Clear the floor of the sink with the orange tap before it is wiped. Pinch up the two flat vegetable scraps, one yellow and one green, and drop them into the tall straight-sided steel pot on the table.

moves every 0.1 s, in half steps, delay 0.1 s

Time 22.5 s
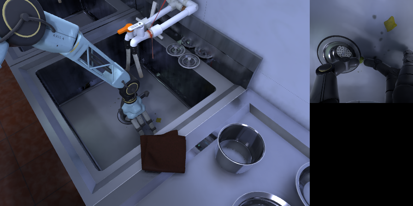C554 R463734393502600498564497423013t500481658i530620661m500517660r470620661e414567356

hold
hold
R500500500
R498500500
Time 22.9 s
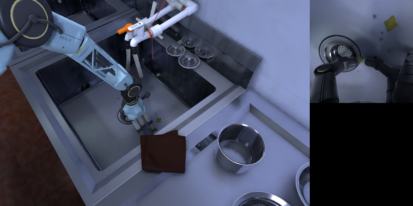C554 R463734393500600500564501423017t500479658i530625657m500519660r470625657e420565353

R496504498
R494506498
R496508498
R498506500
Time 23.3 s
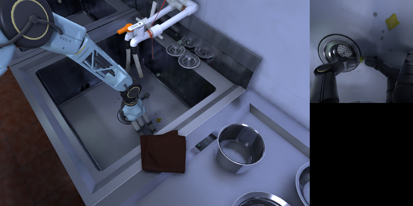C554 R462735392499600500564501423017t500479658i530625657m500519660r470625657e420565353

R498506500
R498504502
R496502504
R494502506498500498500
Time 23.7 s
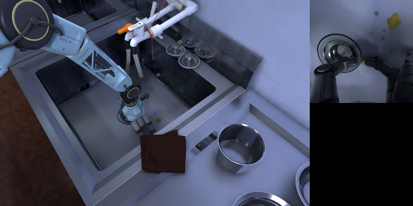C554 R462736393499600500564501423016t500479658i530625657m500519660r470625657e420566353

R493504508492500493500
R491504509489500489500
R491504509485500487500
R493504508485500487500
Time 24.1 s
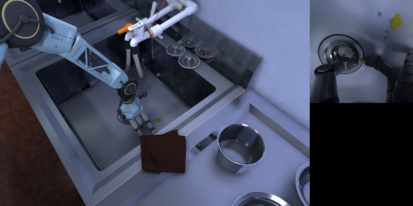C554 R461736394504600495564493423015t500480657i530625657m500519660r470625657e412569356

R493504508485500489500
R496502504491500491500
R498502502
hold
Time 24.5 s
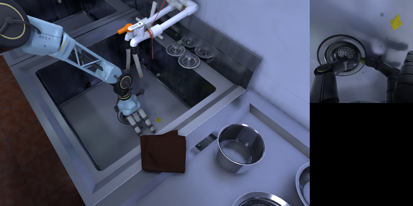C554 R460736395511598487563483424017t500479658i530625657m500519660r470625657e400575361

hold
Rt500504500m500497501
Rt500503499m500497499
Rt500509496i500497503m500488494r500497503
Rt500513492i500494505m500479487r500494505
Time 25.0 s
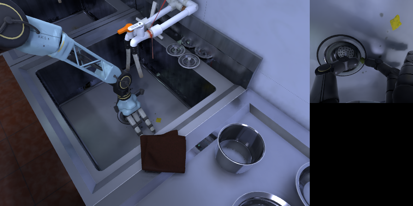C554 R460736395512598487563482424014t500481658i530625657m500518660r470625657e399575361

Rt500516491i500491508m500474483r500491508
R498500502t500513492m500476485
Rt500512494i500492506m500486493r500492506
Rt500495503i500508493m500509507r500508493
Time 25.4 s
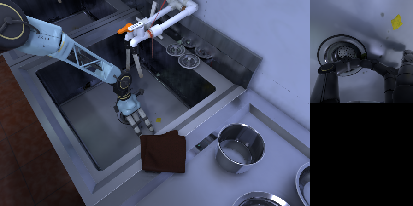C554 R460736395512598487563482424000t500488654i530617664m500506653r470617664e399575361

R500498500496500498500i500509492r500509492
R500500500492500495500t500495503i500510492r500510492
R498502502490500493500t500496502
R498502502489500491500t500496503
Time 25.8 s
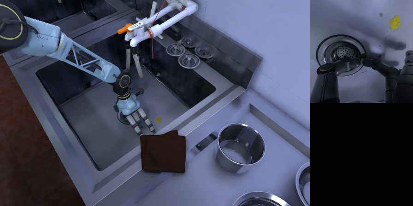C554 R460736395513598484563480425005t500486656i530623658m500514659r470623658e397576361

R498502502491500491500
hold
hold
R502496498504498502500t500497501m500502500
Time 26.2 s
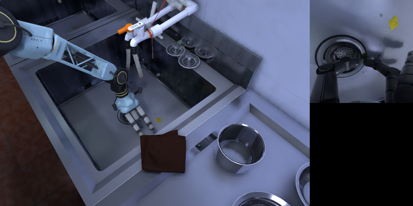C554 R460736396518596479561472426008t500483657i530625657m500515660r470625657e391581362

R502492498508498507500t500494501m500504500
R508486501509492509500
R514486505511486509500t500497500
R520492507511482511500t500499500
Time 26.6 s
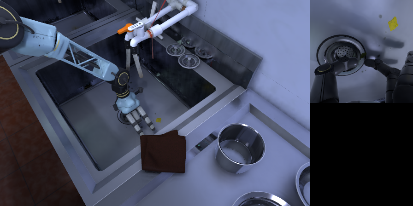C554 R460735396515597483564478427016t500479658i530625657m500518660r470625657e395576362

R524498508509482511500t500501500
R516500505506488506500
hold
hold
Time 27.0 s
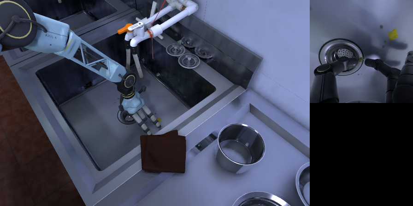C554 R464734397510599491574486434017t500479658i530625657m500519660r470625657e406572359

hold
hold
hold
R500506498
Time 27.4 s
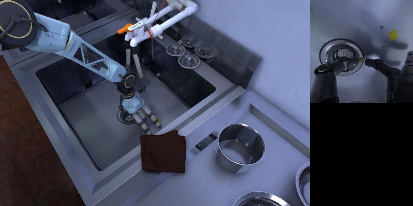C554 R464734397510599491574487434016t500479658i530625657m500519660r470625657e406571359

R500512498
R500512498
R500508500
R500504500
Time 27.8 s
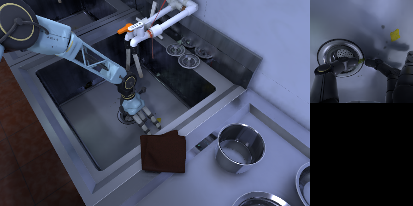C554 R464736397510599491574487434016t500479658i530625657m500519660r470625657e406573359

R500504500
hold
R496502502
R496502504m500501501
R494502504
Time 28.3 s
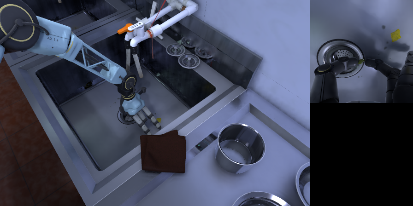C554 R464736397510599491574487434016t500479658i530625657m500519659r470625657e406574359

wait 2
Rm500500501
hold
Rt500502500m500501501
R498504500498500498500t500504498i500498501m500494498r500498502
R498504500496500496500t500509495i500495504m500486493r500495504
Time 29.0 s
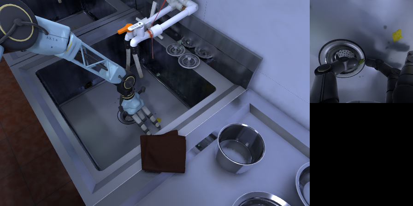C554 R463736398510599491574487434017t500479658i530625657m500520660r470625657e406574359

Rt500514492i500493506m500478487r500492506
Rt500512494i500492506m500482490r500493506
Rt500496503i500504497m500506505r500505496
Rt500495503m500507505
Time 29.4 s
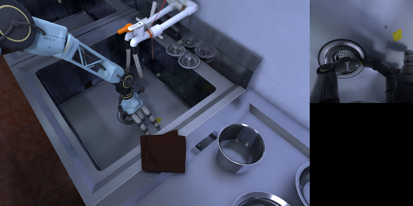C554 R463736398512599489574484434004t500485655i530618662m500512656r470618662e403575360

Rt500494504m500508505
Rt500496502i500502498
Rt500499500
Rt500502499m500501502
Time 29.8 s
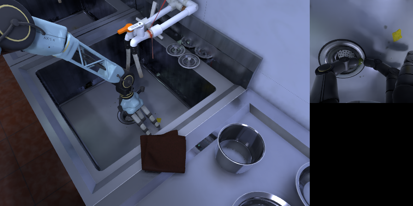C554 R463736398512599489574484434012t500481658i530624657m500516659r470624658e403575360

R502504498496500498500t500504499i500501499m500499500
R502504498494500496500t500505499i500498502m500496499r500496504
R500504500496500496500i500494505m500497499r500492507
Rt500502499i500493506r500491507
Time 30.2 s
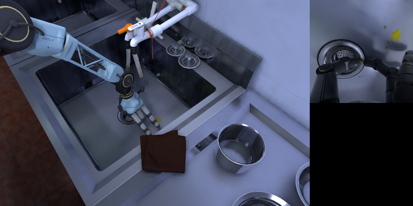C554 R463736398513598487573482435008t500483657i530621660m500515659r470624658e401576360

Rt500499501i500505496m500501502r500504496
Rt500498501i500508493
Rt500498502i500506494
Rt500498502i500504497
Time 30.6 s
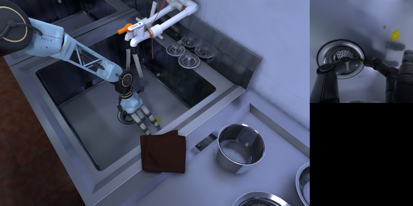C554 R463736398514598487573480435007t500484657i530621660m500514659r470622659e400577361

Rt500498502
Rm500501502
R498504500494502494500
R498506502491502489500t500499502
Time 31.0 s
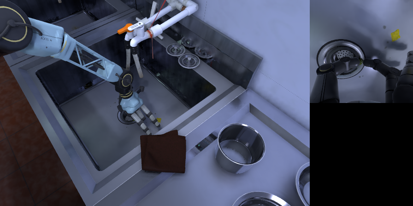C554 R463736398515598487573480435008t500483657i530625657m500514659r470625657e400577361

R496506502493500491500m500501502
hold
R500506498498500498500t500498502m500499501
hold
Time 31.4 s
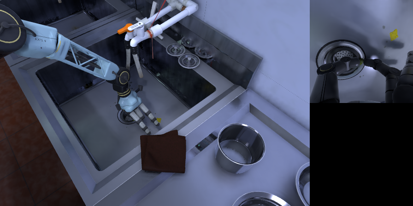C554 R463736398519597483572474435008t500484657i530625657m500515661r470625657e394580362

Rt500498502
hold
hold
R498506500500500502500m500499500
R498506500502500502500t500497502
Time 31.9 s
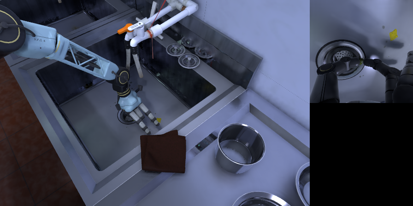C554 R463736398520596482571473435008t500484658i530625657m500515661r470625657e393580362

R498504500504500504500
R498504502
R498504502502500502500m500499500
hold
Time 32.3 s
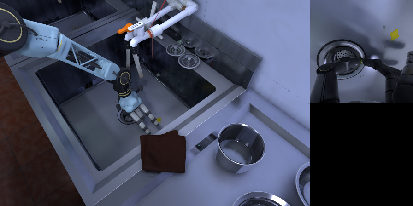C554 R463736398518597484572476435008t500483658i530625657m500515660r470625657e396579362

Rm500499500
Rt500499501
hold
hold
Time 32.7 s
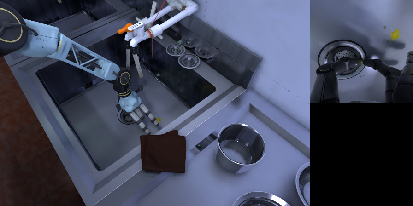C554 R463736398517597484572477435009t500483658i530625657m500514660r470625657e396579361

R498504500
Rt500500501
hold
R498504500m500499500
hold
Rt500499500
Rt500499500
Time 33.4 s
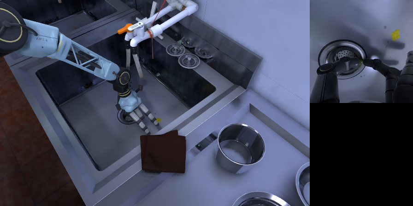C554 R463736398517597484572477435008t500483658i530625657m500514660r470625657e396579362

R500504498
Rt500500499
R500504498t500501500
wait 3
Rt500498500m500501501
Rm500502501
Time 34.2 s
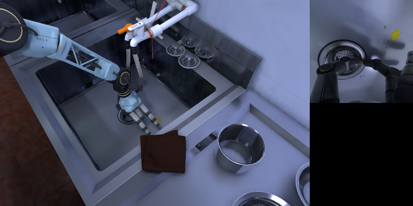C554 R463736398517597484572477435008t500483658i530625657m500514660r470625657e396579361

hold
Rt500498500m500503501
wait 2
Rm500503502
R502502498t500499501
R502502496
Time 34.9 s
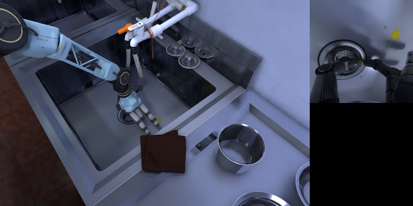C554 R463736398517597484572477435011t500481657i530625657m500515659r470625657e396579361

R502502496
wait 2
R500504498t500501500m500499500
R498504500t500504498i500497503m500495497r500497503
R494504502t500508496i500493506m500488494r500494505
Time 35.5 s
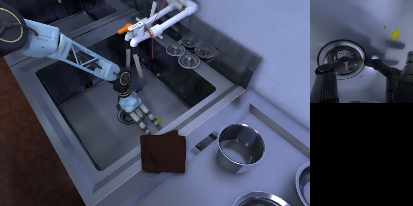C554 R463736398517597485572477435012t500481658i530625657m500516660r470625657e396579361

R494502502t500511494i500493506m500483490r500493506
R496500502t500508496i500492506m500487494r500492506
Rt500504499i500492506m500492497r500492506
Rt500502500i500492506m500496499r500492506
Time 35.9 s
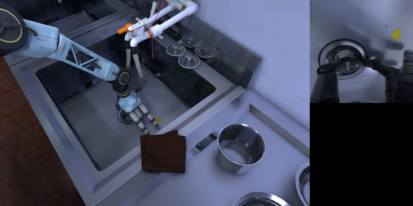C554 R462736399517597484572477435003t500485656i530618663m500511657r470618663e395579362

Rt500500501i500492505m500499500r500492505
Ri500494504r500492505
Ri500495503r500493504
R502502498i500495503r500494503
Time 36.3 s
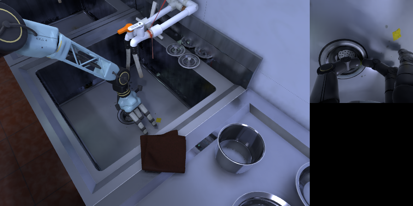C554 R462736399517597484572477435003t500485657i530608670m500511658r470608669e395579362

R502500498t500502499m500497499
R502500496
R504498496i500498501m500498500r500499501
R504498496i500498501
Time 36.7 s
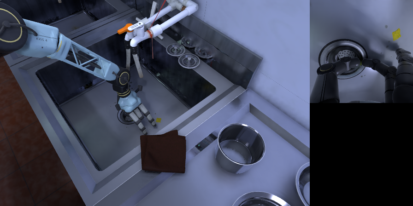C554 R462736398517597484572477435003t500485657i530603672m500511658r470602673e396579362

R504498496i500498501r500499501
hold
hold
hold
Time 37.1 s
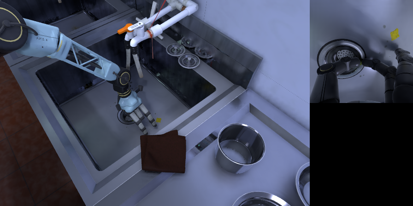C554 R463736398517597484572477435003t500485657i530602673m500511659r470601673e396578361

R502498498
R504498496
R506494494t500503499i500499500m500497498r500499500
R506494494
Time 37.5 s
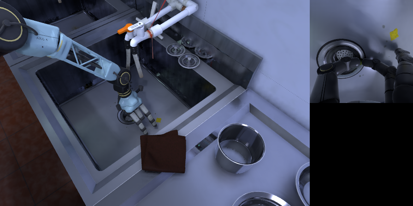C554 R463736398517597484572477435003t500485657i530601673m500511659r470601673e396578361

R504494496
hold
hold
hold
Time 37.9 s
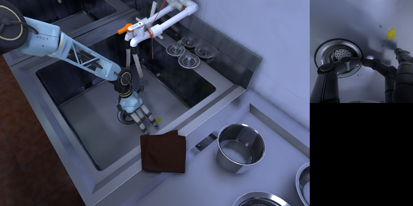C554 R464735397517597484572477435003t500486657i530600673m500512659r470600674e397577361

R491490491
R479478481
R468462470
R459450459
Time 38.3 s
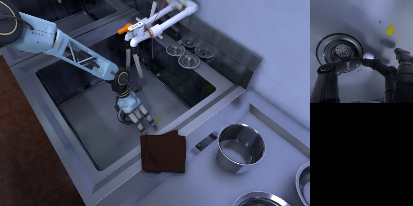C554 R461732394517597485572477435003t500486657i530600673m500512659r470600674e395573361

R451436452500498500500
R446426448500496500500
R448420448500494502500
R449414450500490504500
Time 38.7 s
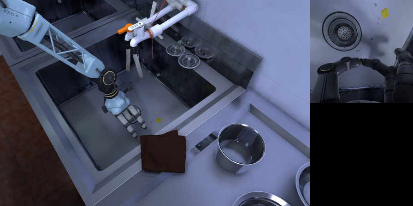C554 R451718384518597486574477436003t500486657i530600673m500512659r470600674e389555360

R457408455500488504500
R463404461500488504500
R468400470500488504500
R474396476500486504500
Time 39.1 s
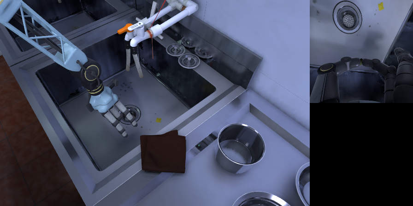C554 R442698375517598489579480442003t500486657i530600673m500512659r470600674e385531354

R483392481500486504500
R491392485500488504500
R505392484500488504500
R519394481498488502500
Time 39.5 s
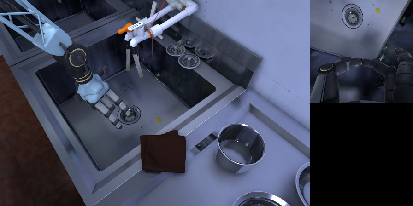C554 R438676371516598492585483450002t500486657i530600673m500511659r470600674e382510343

R540402475500488502500
R554412470500488504500
R573426461500488504500
R583440460500488504500
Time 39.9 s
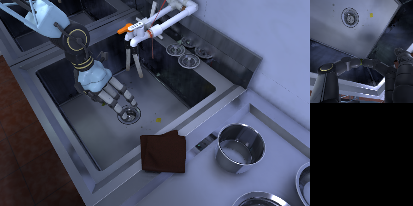C554 R447656366514599494590484458002t500486657i530600673m500511659r470600674e385494330

R591456458500486504500
R597466457500488504500
R599472455500488502500
R599476455500488502500
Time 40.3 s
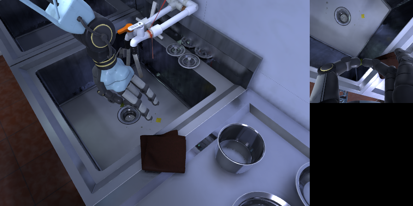C554 R467647357512599496593487467002t500486657i530600673m500511659r470600674e398487320

R599480457502488504500
R601480457502488504500
R601478455502488502500t500501500m500496498
R599478455500486502500
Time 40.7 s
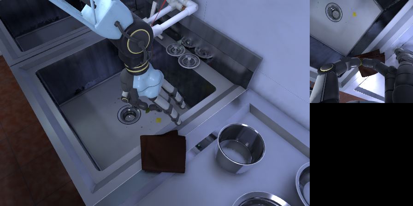C554 R488642348510599497596490476002t500486657i530600673m500511659r470600674e413486312

R599478455500486502500
R601480457502488504500
R599480455502488504500
R599482455502488502500
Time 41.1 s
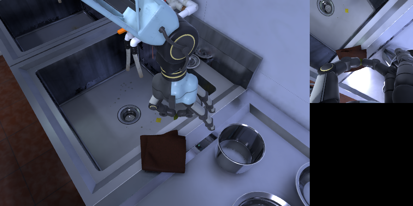C554 R509638339508600499599492485002t500486657i530600673m500511659r470600674e427488304

R599486455500488502500
R601492455500488502500
R601502455500488502500
R599510457502488502500e566546479
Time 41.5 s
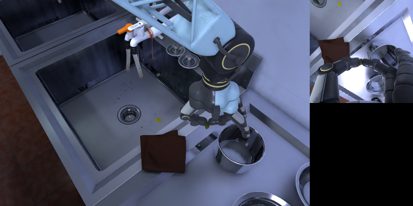C554 R530636330506600499600494495002t500486658i530600673m500511659r470600674e441493297

R591520460502488502500e564550480
R581526466500490502500
R562528472500492502500
R543526481500494500500r500501500
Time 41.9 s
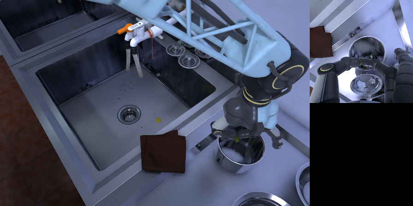C554 R549640322503600500600497503002t500485658i530600673m500511659r470600674e454504292

R521516489i500502499m500497499r500502499
R506504496t500501500i500505498m500498499r500505497
Ri500507496r500507496
Ri500506497r500507496
